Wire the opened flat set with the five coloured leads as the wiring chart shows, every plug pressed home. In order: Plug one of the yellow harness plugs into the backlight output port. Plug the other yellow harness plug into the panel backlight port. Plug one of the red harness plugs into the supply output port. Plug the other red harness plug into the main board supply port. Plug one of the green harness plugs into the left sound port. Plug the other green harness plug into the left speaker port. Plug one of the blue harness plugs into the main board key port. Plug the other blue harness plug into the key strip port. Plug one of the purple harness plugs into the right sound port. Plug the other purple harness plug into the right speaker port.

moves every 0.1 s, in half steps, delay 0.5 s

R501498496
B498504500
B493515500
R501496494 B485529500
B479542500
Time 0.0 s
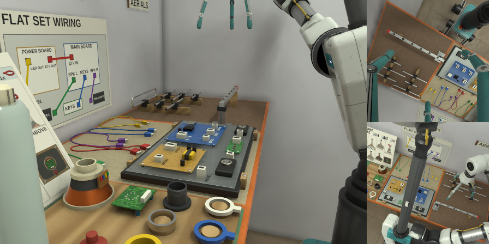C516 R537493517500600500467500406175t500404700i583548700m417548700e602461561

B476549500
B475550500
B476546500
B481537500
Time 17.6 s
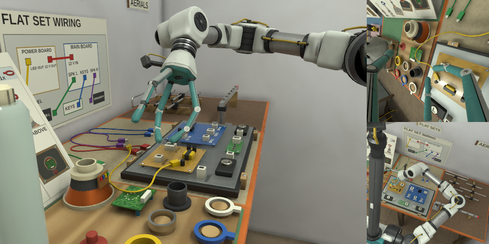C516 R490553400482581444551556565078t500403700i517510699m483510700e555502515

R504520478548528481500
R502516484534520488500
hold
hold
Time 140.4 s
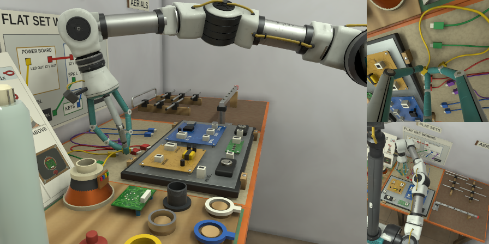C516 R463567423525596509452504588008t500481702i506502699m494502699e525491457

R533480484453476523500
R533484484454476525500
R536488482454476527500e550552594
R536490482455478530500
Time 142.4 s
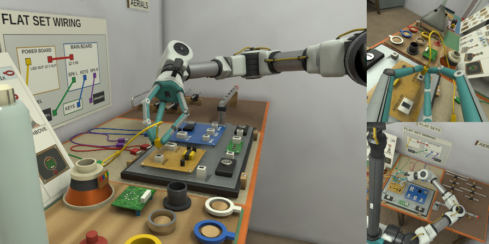C516 R485556405486554417403509523008t500481702i506502699m494502699e564525521

hold
hold
R499498498
hold
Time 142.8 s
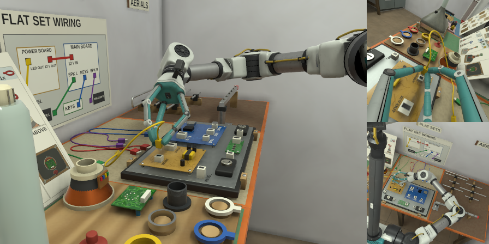C516 R485556405486553416403509522008t500481702i506502699m494502699e564526521

hold
hold
hold
hold
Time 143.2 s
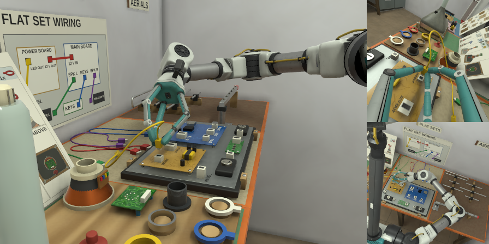C516 R485556405486553416403508522008t500481702i506502699m494502699e564526521

hold
hold
hold
hold
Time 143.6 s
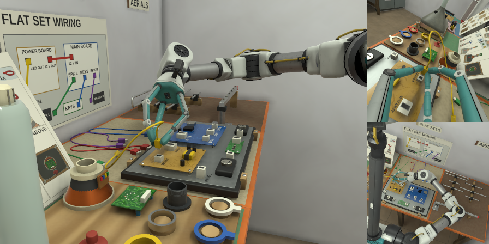C516 R484556405486553416403508522008t500481702i506502699m494502699e564526521

hold
hold
hold
hold
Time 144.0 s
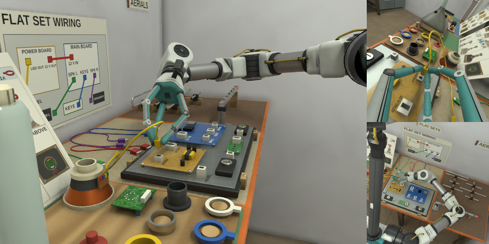C516 R484556405486553416403508522008t500481702i506502699m494502699e564526521

hold
hold
hold
hold
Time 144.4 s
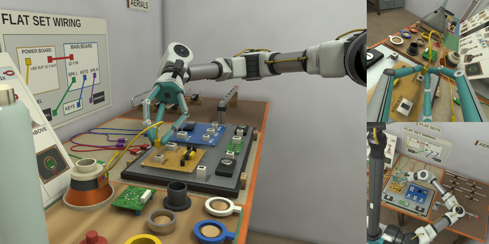C516 R484556405486553416403508522008t500481702i506502699m494502699e564526521

hold
hold
hold
hold
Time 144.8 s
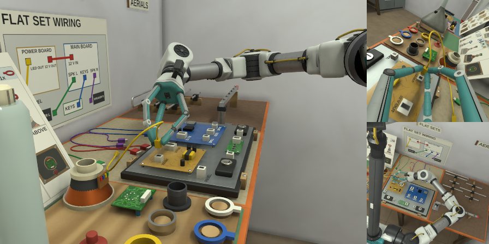C516 R484556405486553416403508522008t500481702i506502699m494502699e564526521

hold
hold
hold
hold
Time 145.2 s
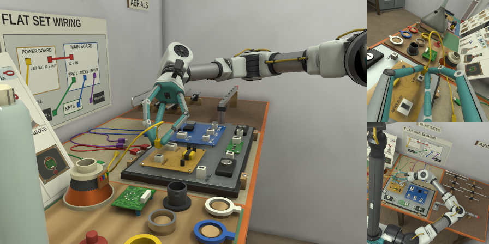C516 R484556405486553416403508522008t500481702i506502699m494502699e564526521

hold
hold
hold
hold
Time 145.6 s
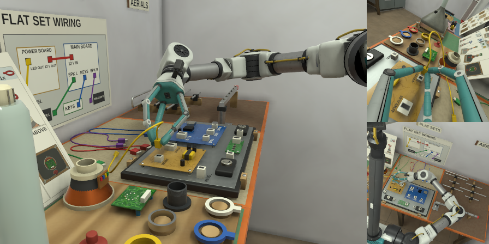C516 R484556405486553416403508522008t500481702i506502699m494502699e564526521

hold
R501506502499496498500
R500512506497492497500
R499516504
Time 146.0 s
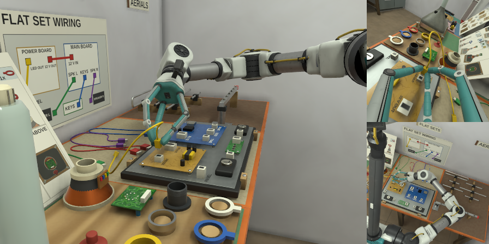C516 R484556405486553416403508522008t500481702i506502699m494502699e564526521

R500512500499496498500
R499508496
R500506494
R500506494
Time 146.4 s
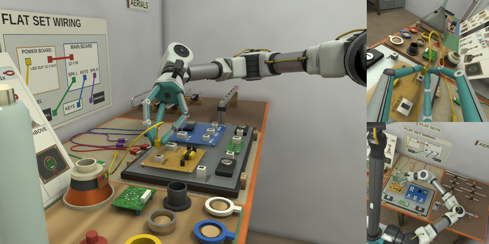C516 R484556405486553416403509522008t500481702i506502699m494502699e564526521

hold
R501504496
R501504496
hold
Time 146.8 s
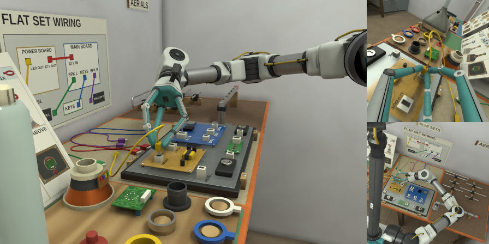C516 R484558406489552415402510519008t500481702i506502699m494502699e564529520

hold
hold
R502502499
R502504499
